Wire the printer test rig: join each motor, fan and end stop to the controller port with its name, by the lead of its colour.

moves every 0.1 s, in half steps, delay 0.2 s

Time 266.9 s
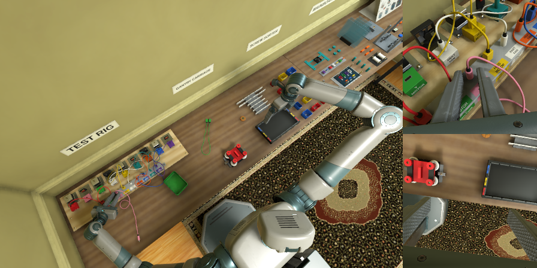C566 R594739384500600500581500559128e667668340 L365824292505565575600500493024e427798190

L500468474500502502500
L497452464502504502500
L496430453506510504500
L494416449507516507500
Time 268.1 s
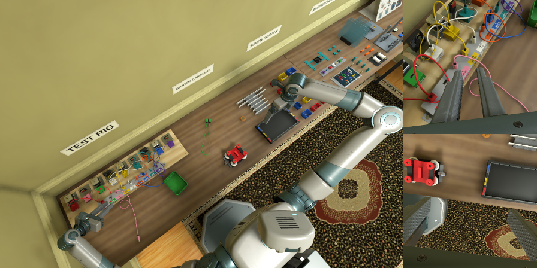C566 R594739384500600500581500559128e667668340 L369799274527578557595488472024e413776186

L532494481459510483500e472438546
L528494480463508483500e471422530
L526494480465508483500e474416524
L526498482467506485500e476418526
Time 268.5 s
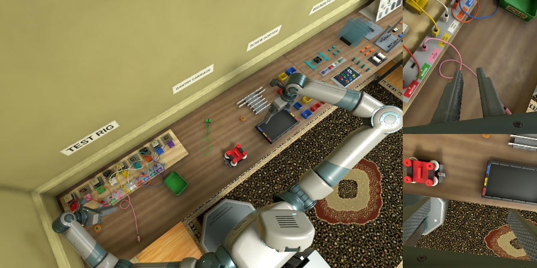C566 R594739384500600500581500559128e667668340 L376797268544587522589461475024e406761198

L524498482469506485500e482424529
L524498482469506485500e485428537
L524498482469506485500e488430543
L528498480469506487503e490432543
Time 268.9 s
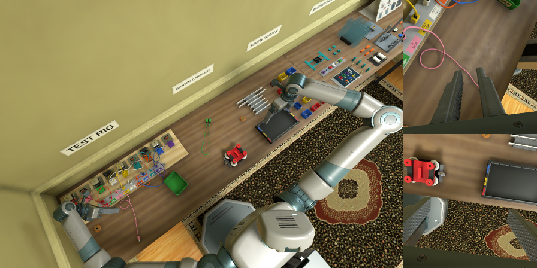C566 R594739384500600500581500559128e667669340 L381796266553585502583448481024e402748202

L536498473465506487500e492432544
L543498465463504487500e495432538
Re496498502 L550496454463502489500e496438522
L568496435466498495500e496454470
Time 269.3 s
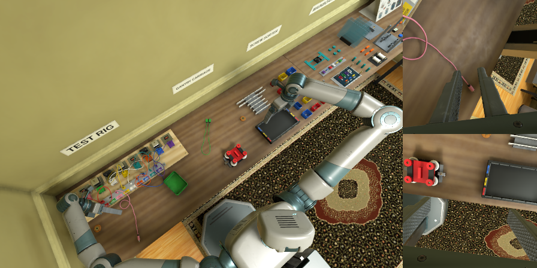C566 R594739384500600500581500559128e667668340 L386796262560578484578438489027e401736209

L583500417467492505500e498472422
L582514408468488519500e505484396
L563532413467486537500e510488408
L534556425463486557500e507492436
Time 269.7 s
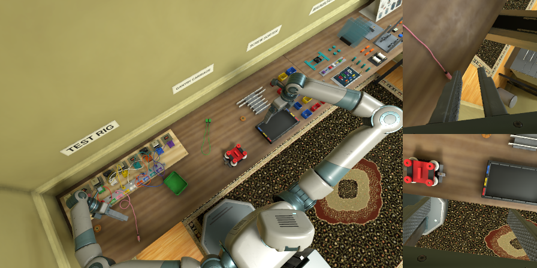C566 R594739384500600500581500559128e667669340 L398795251562572469577436505027e401729198

L511572437462486571500e505496464
L496582450464488573500e501504490
L491584459471490564500e500510506
L492586471480492545500e499520516
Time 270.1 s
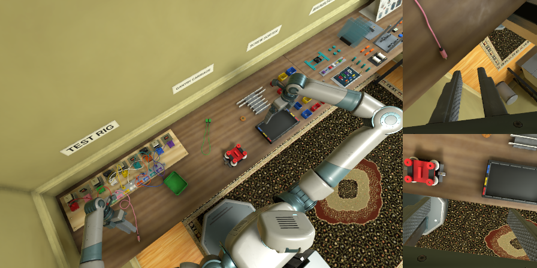C566 R594739384500600500581500559128e667669340 L404805237537581455593471523027e402728189

L497580482490496527500e496518520
L499564492e499518516
L500544496
hold
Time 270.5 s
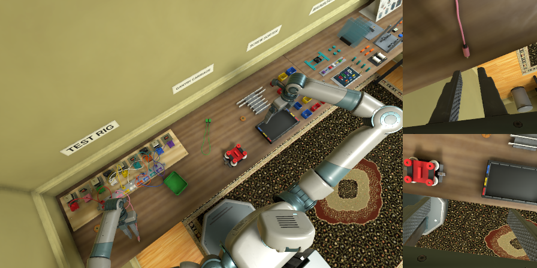C566 R594739384500600500581500559128e667669340 L403820233517583446596499529027e401731192

L502510498
hold
hold
L502510496
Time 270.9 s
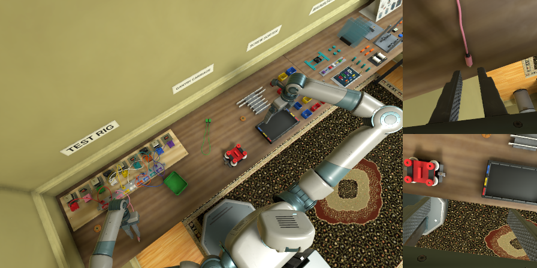C566 R594739384500600500581500559128e667668340 L403823232516583446596500529027e401733192

L503522492500498500500
L503536488
L505544486500498502500
L505542488
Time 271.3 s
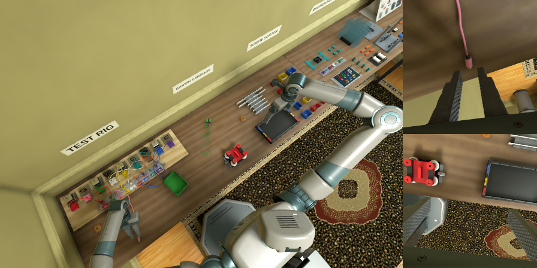C566 R594739384500600500581500559128e667668340 L403826232517583446596500529027e401733192

L503536490
L503526492
L502516494
hold
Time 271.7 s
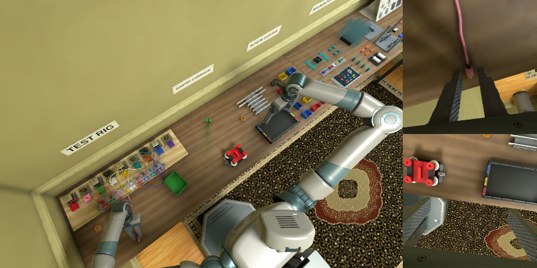C566 R594739384500600500581500559128e667668340 L403833230516583446595501530027e402737192

L502504498500500500473
hold
hold
hold
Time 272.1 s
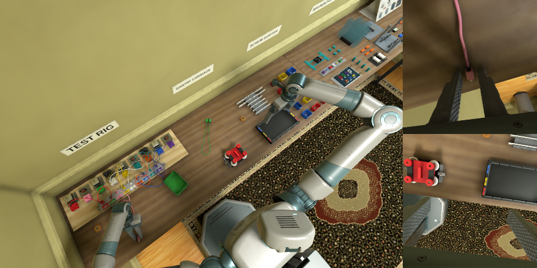C566 R594739384500600500581500559128e667668340 L403834230516583446595501530011e402737192

L500500500
L500490500
L500476500502500500500
L496454502504498502500
L485432509508498505500
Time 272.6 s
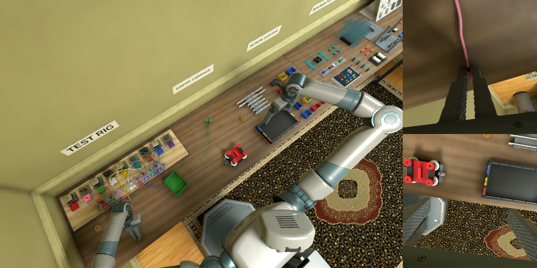C566 R594739384500600500581500559128e667668340 L403832230516583447595500530011e402736192

L464418523519496512500e503456460
L441412537530496521500
L419412552542494528500
L405412562550492532500
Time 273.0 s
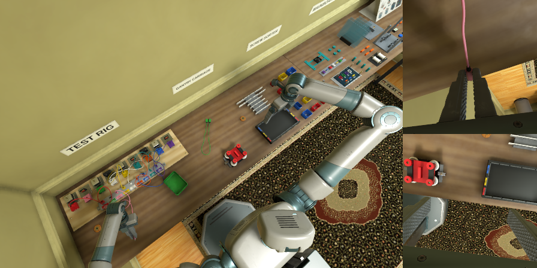C566 R594739384500600500581500559128e667669340 L398819234512589456595503532011e403730184

L396416568554490533500
L390424569555490535500
L386444573556492533500
L381464579557492533500
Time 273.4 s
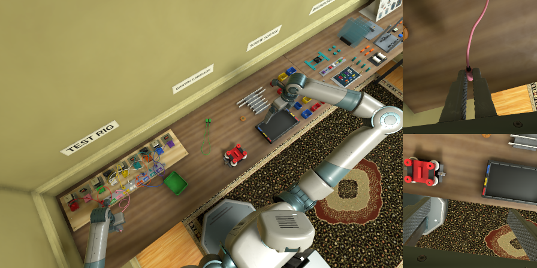C566 R594739384500600500581500559128e667669339 L380803245495599486591510540011e406726173

L375484582558490531500e508504479
L373496584560490531500e505506484
L371504584560492531500e500510496
L371510584562492529500e498516502
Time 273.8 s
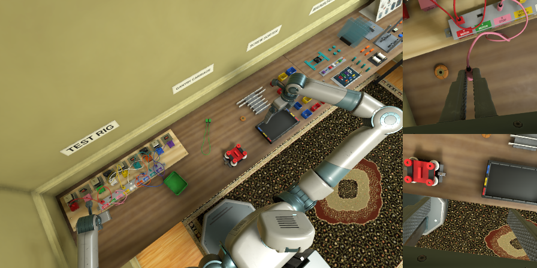C566 R594739384500600500581500559128e667669340 L357799260476595519587511549011e407727169

L373514582562492529500
L375520582562492527500
L383526577556494525500
L398536568550496522500
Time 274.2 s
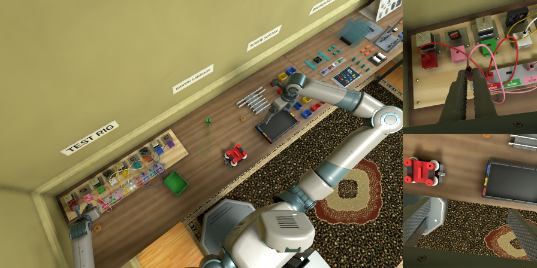C566 R594739384500600500581500559128e667669340 L334800275460577550582506556011e406730171

L426550546537496517500
L454562526523496512500
L479572510512498505500
L494574503
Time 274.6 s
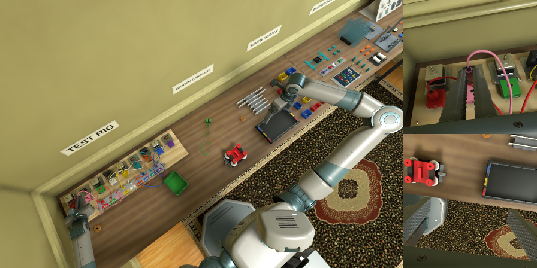C566 R594739384500600500581500559128e667669340 L319808285452558566581500559011e404738180

L500564500
L502546500
L502526498
hold
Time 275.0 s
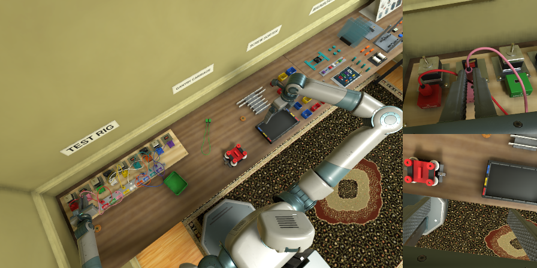C566 R594739384500600500581500559128e667669340 L318819285451556567581500559011e404745184

hold
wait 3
L502500500
L504500502
hold
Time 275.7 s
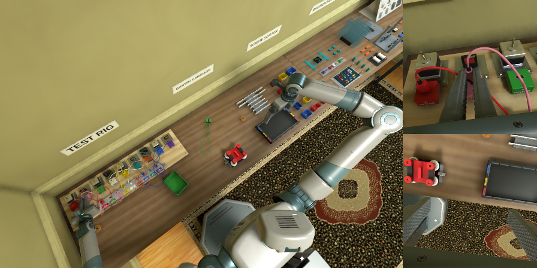C566 R594739384500600500581500559128e667669340 L318821285451556567581500559011e404746184

hold
hold
L502504496500500502500
L502510494
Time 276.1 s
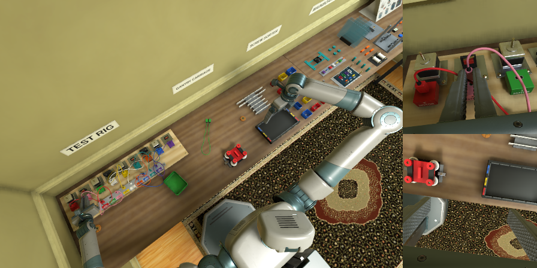C566 R594739384500600500581500559128e667669340 L318820286451556567581500559011e404746185

L502516494
L502522494
L504524496
L504528494
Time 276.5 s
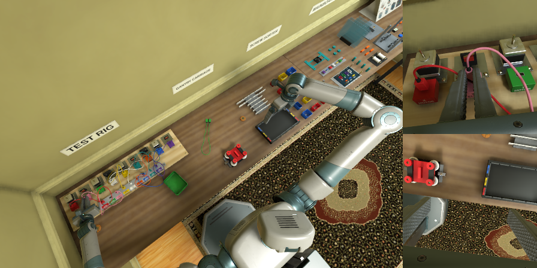C566 R594739384500600500581500559128e667669340 L318822285451556567581500559011e404746185

L504530494
L504532494
L504528494
L504526494
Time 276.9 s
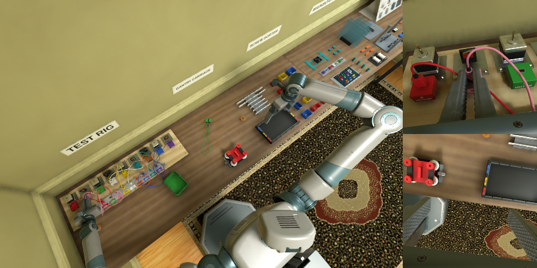C566 R595739384500600500581500559128e667669340 L319825285450553568581500559011e405750185

hold
hold
L502514496
L502504498e493478509
L502500498
